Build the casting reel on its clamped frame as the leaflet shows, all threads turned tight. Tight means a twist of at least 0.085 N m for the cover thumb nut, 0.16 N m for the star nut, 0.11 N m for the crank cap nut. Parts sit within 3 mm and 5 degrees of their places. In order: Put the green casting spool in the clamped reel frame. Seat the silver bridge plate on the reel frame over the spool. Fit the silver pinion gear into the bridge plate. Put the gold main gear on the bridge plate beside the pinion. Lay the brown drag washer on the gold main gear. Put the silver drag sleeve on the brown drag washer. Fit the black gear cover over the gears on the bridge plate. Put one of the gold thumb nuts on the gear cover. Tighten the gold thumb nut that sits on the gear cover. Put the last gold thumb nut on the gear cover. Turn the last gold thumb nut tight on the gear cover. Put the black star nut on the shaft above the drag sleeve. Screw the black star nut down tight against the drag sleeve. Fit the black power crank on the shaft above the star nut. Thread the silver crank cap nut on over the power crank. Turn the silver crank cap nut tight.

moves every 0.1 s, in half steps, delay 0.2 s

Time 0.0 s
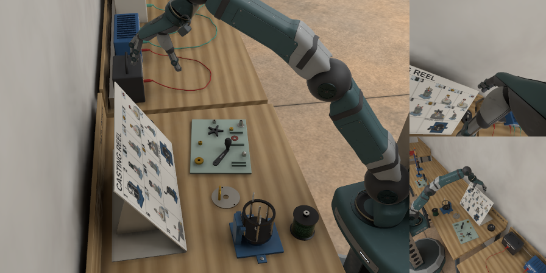C541 R470643488500600501405500530096t515488623i521606624m504606625e572636459

hold
Rm500498500
Ri498500500m500481499
Ri496500500m500456485
Ri495500500m501445462
Rm502459456
Ri498500500m502482469
Rm501496487
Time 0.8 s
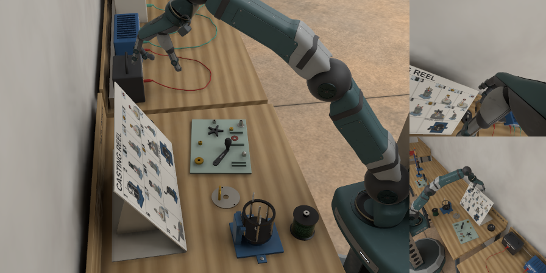C541 R470643488500600501405500530076t515488623i517605624m505553600e572636459

Rm500499493
Rt500501500i499499500m500500495
R500498500t500511501i499489501
R498492501t500514501
R516488495t500514499i500486496
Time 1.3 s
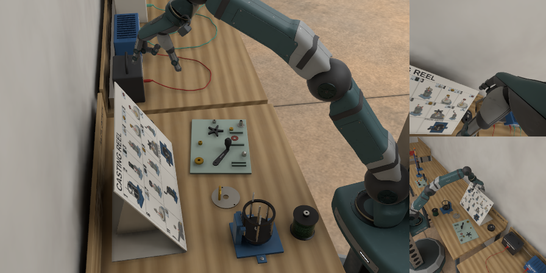C541 R470643488500600501405500530070t515489623i515604624m506544575e572636459

R546484485t500511493i500487489
R573478478t500513485i501486483
R578478477500502500500t500510485i501489487
R560486483t501511489i502490493
R536496491t501512495i501490499
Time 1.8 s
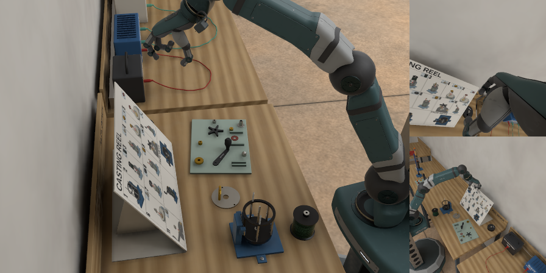C541 R481639485500600501405500530034t516512614i516579611m506544574e582629455

R515502496i501495500
Rt501503499i501495500
hold
Rt500499500
Rt500502500i500499500
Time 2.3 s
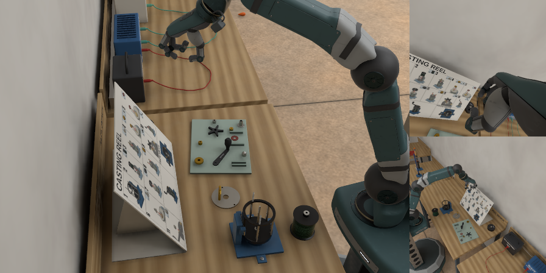C541 R488638483500600500405500531017t517524606i517568608m506544574e593624452

Rt500503500 B500500501
Rt500501499i500498499 B500500506
Rt500504499i500494498m500500498 B500500516
Rt500501499i500498499m500499500 B500500528
R500500497t501505499i501497499m500500498 B500500538
Rt500500501i499503501m500500501 B500500547
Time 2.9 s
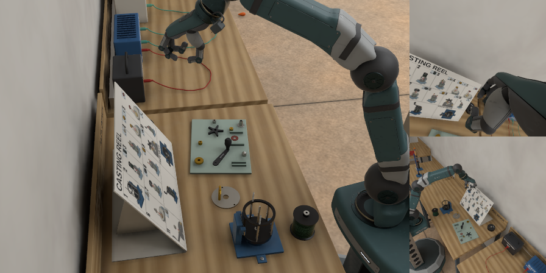C541 R487638480500600500404500529013t517526606i518565607m506544574e593624451

R500498497500500500500 B500500556
Ri499503501 B500500563
B500500568
R500500500 B500500573
B500500578
